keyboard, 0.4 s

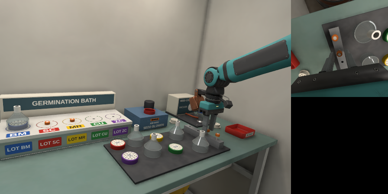R 301 287 756, 0 100 0, -84 0 -55, 34. Base. Camera 354, 2 22 97, 100 -9 0

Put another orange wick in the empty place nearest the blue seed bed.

> f1 x21
